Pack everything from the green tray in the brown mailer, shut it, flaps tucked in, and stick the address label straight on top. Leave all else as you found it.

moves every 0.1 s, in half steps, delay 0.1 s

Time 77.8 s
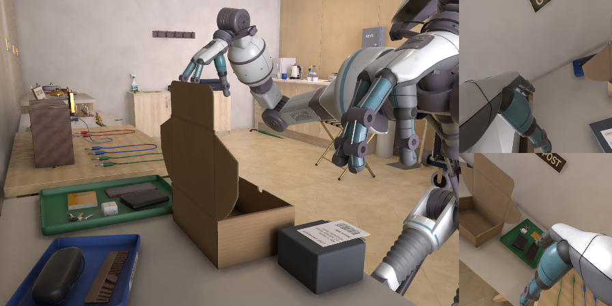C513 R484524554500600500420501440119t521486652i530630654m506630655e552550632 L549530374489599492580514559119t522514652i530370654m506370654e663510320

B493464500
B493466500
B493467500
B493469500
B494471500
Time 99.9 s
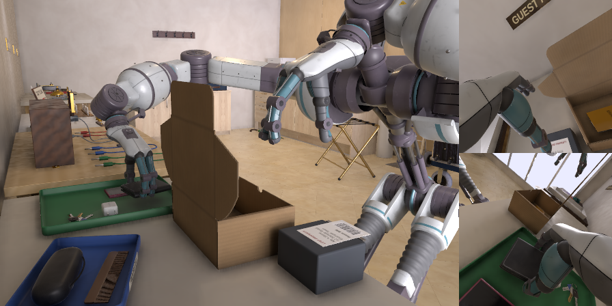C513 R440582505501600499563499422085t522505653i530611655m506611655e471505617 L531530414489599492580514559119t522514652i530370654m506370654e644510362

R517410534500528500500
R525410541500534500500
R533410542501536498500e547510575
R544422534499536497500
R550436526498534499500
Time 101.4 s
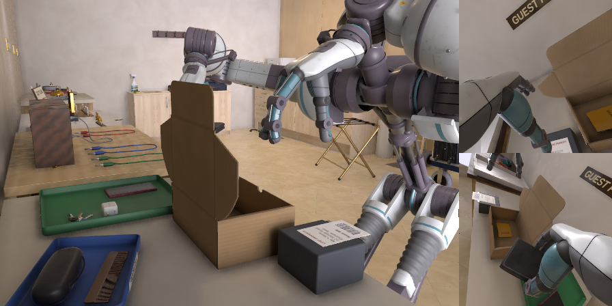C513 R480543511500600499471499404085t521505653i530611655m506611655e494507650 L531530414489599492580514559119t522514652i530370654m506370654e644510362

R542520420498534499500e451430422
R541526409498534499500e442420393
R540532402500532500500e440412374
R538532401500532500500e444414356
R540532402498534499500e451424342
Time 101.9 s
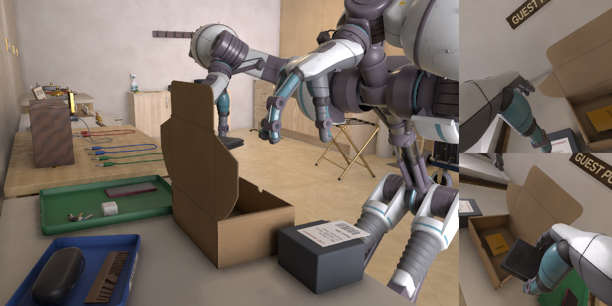C513 R491549488500600500442500418085t521505653i530611655m506611655e480487627 L531530414489599492580514559119t522514652i530370654m506370654e644510362

R540532402498534499500e459436333
R539532403498532499500e472448325
R539532403498532499500e484458322
R539530403500534500500e490472323
R535528411499532502500e485516338
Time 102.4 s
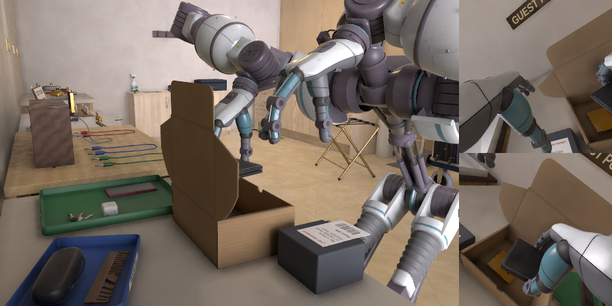C513 R501558462500600500420500440085t521505653i530611655m506611655e470470582 L531530414489599492580514559119t522514652i530370654m506370654e644510362

R524520439499520502500e481548394
R512512470498510499500e482556449
R507506486498506499500e476578471
R509504485498504499500e468612474
R505506485500506500500e469628472 Le500500500
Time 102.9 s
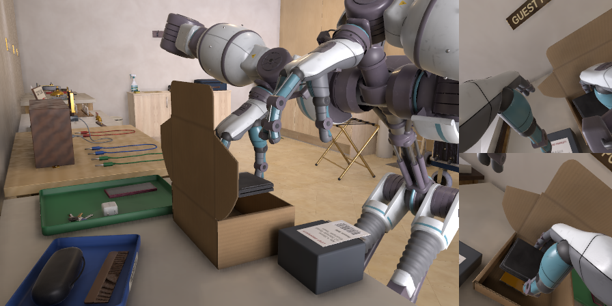C513 R506562450500600499412499453085t521505653i530611655m506611655e465481556 L531530414489599492580514559119t522514652i530370654m506370654e644510362

Re483586483
hold
R501500503
hold
hold
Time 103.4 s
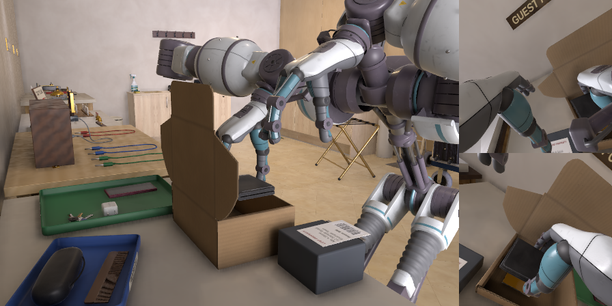C513 R506563448499600499411499455085t521505653i530611655m506611655e461499552 L531530414489599492580514559119t522514652i530370654m506370654e644510362

hold
hold
R500500500e498512499
R500500500e498512499
hold
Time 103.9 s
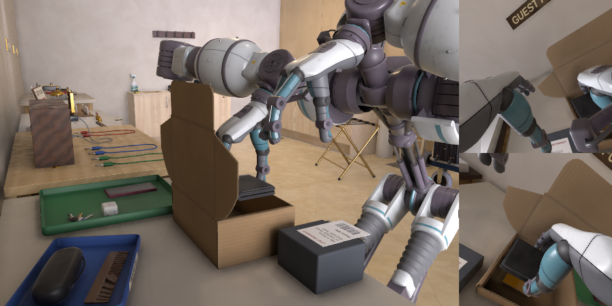C513 R507563448499600499411499455085t521505653i530611655m506611655e461500552 L531531414489599492580514559119t522514652i530370654m506370654e644510362

hold
hold
R496520509
R491544518
R490570517e492542516
R493586510e494554504
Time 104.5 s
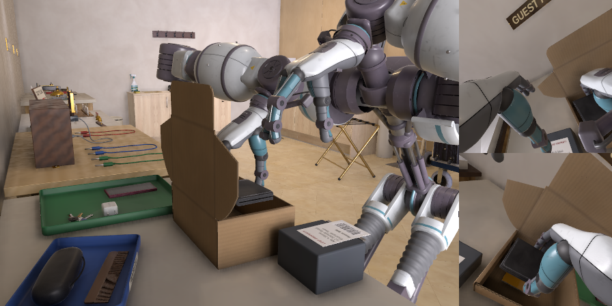C513 R506568450499600500411499455085t521505653i530611655m506611655e460503554 L531530414489599492580514559119t522514652i530370654m506370654e644511362

R498588504e495550496
R502576501e500542491
R501552498e502530492
R502536501e499520497
R501520503t501513500i499493500e502512496
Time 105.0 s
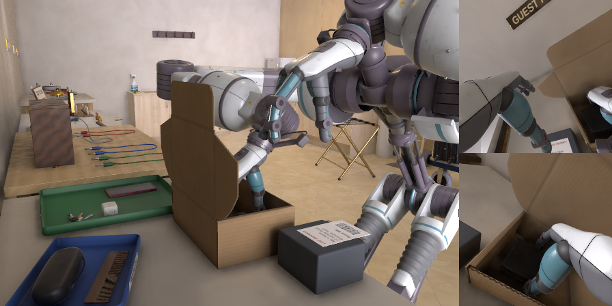C513 R505588451499600500411499455085t521505653i530611655m506611655e459514554 L531530414489599492580514559119t522514652i530370654m506370654e644510362

Re499502502
hold
hold
Rt500510500i500495500m500495499
Rt500503500i500498500m500498500
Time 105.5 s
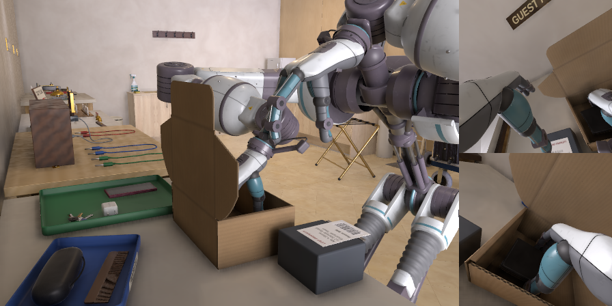C513 R505590451500600499411499455086t521504653i530611655m506611654e459516554 L531530414489599492580514559119t522514652i530370654m506370654e644510362

Rt500499500i500501500m500501500
hold
Ri500501500m500501500
R500500500t500500501i500501500m500501500
Rt500498500i500503500m500503500
Rt500493500i500508500m500507500
Ri500507500
Rt500496500i500503500m500504500
hold
Rt500501500
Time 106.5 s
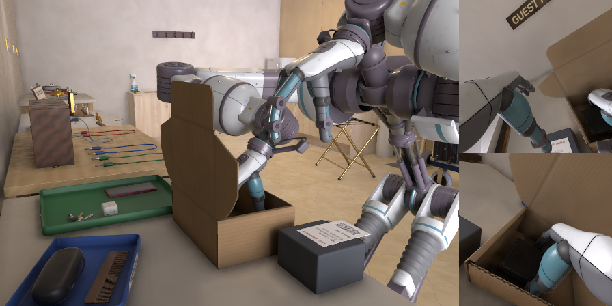C513 R505590451500600499411499455103t521496653i530619655m505620655e459516554 L531530414489599492580514559119t522514652i530370654m506370654e644510362

R500498500
R500494500
R500490500
R500476500
R500460500e500480504
R500436500e501470507
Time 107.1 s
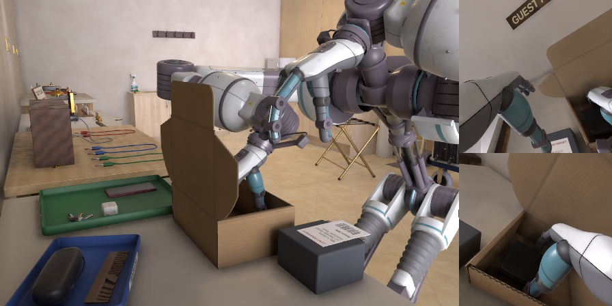C513 R505586451500600499411499455102t521497653i530619655m505620655e459514554 L531530414489599492580514559119t522514652i530370654m506370654e644510362

R500418500e503458508
R500410500e505448509
R502416501e507452503
R500434500
R500456500
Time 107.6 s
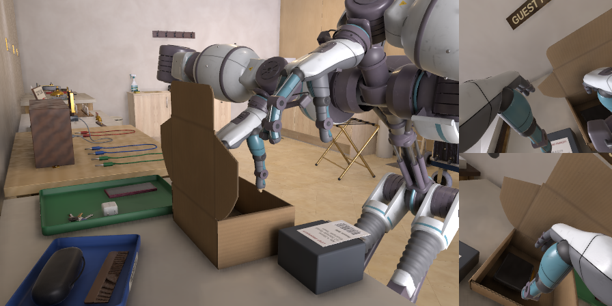C513 R505565451499600499411499455102t521497653i530619655m505620655e460503556 L531530414489599492580514559119t522514652i530370654m506370654e644510362

R500478500
R500494500
hold
hold
R492488521t500502500m500498500
R483474545t500506500i500496500m500495500e498494556
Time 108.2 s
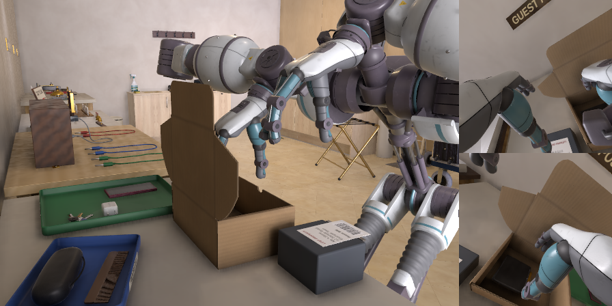C513 R505561451499600499411499455102t521497653i530619655m505620655e461499557 L531530414489599492580514559119t522514652i530370654m506370654e644510362

R476460570t500509500i500493500m500492500e501488587
R470454588t500510500i500490500m500490500e505486611
R466450595t500511500i500489500m500489500e512492620
R467444593t500511500i500489500m500489500e518492621
R469448594t500511500i500490500m500489500e524498624
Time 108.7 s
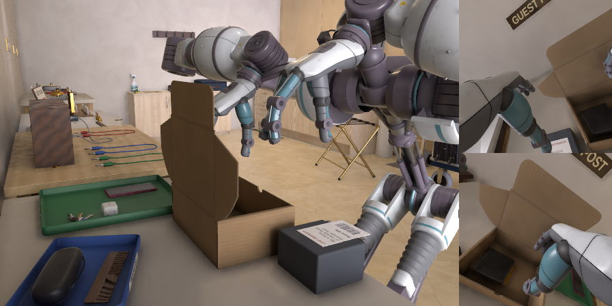C513 R498550470499600499411499455080t521508653i530608655m506608655e462496581 L530530414489599492580514559119t522514652i530370654m506370654e644510362

R466448595t500509500i500490500m500494500e532500624
R460450594t500502500i500498500m500499500e540504623
R454450589t500498500i500499500m500499500e543512615
R437458578t501500500i500498500m500496500e543524606
R419470564498500499500t500501500i500498500m500499500
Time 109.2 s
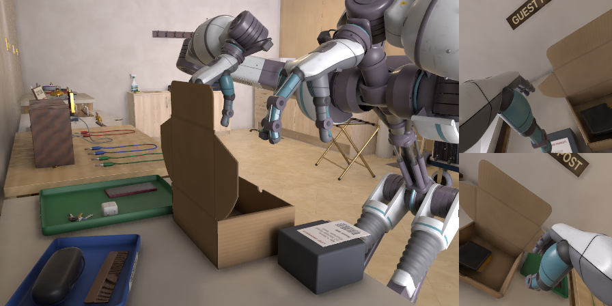C513 R488536495499600499411499455060t521518653i530598655m506599655e471497615 L531530414489599492580514559119t522514652i530370654m506370654e644510362

R402486538495502497500t500507499i500495499m500498499
R391502515493502497500t500501500i500499500m500498500
R388514494493500497500t500501500i500499500m500499500
R391522482493500497500t500505500i500496500m500498500e497522501
R397534476492502498500t500501500i501500500m500499500e491524491
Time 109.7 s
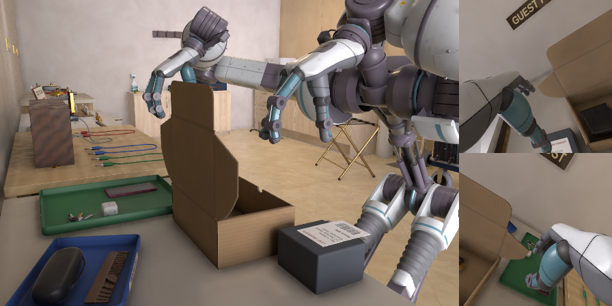C513 R462533504503600494411500455054t521521653i529595655m506595654e479504632 L531530414489599492580514559119t522514652i530370654m506370654e644510362

R399548475492502498500i500501500e490522489
R410564475488502497500e494524495
R419574475484502497500i500501500e496526500
R430586476483502494500e498530499
R441594475481500493500e496536498
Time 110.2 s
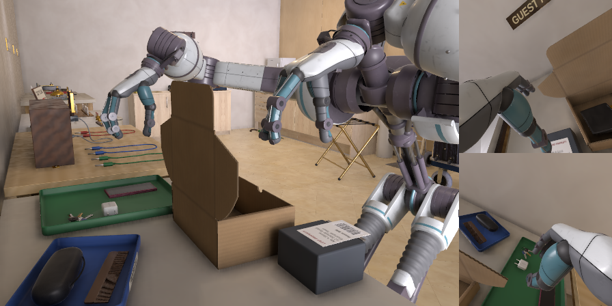C513 R437547497507599485410500456052t521522653i530594655m506594654e477510630 L531530414489599492580514559119t522514652i530370654m506370654e644510362

R450600474481500493500e495524496
R456600477483502494500e496514494
R466576479486502496500e494504490
R478556485490502498500e496498494
R491532491494502499500e496500494
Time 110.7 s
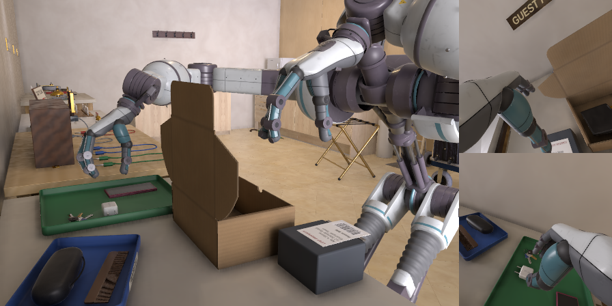C513 R423571491514595471410500457052t521522653i530595655m506594654e476515628 L530530414489599492580514559119t522514652i530370654m506370654e644510362

hold
R503506499
hold
hold
hold
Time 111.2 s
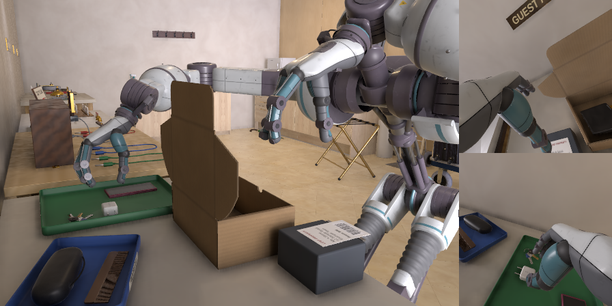C513 R422575490514594469409499458052t521522653i530595655m506594654e475515628 L531530414489599492580514559119t522514652i530370654m506370654e644510362

R501498498
hold
hold
R502500501
hold
hold
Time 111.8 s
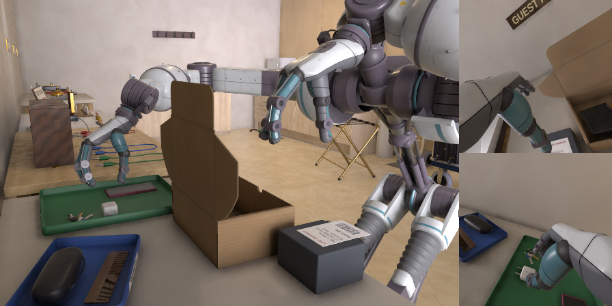C513 R422575490514594469409499458052t521522653i530595655m506594654e475515628 L531530414489599492580514559119t522514652i530370654m506370654e644510362

R500524491
R501548485500498500500
R501564485
R500566491e492506485
R499554497e495500491
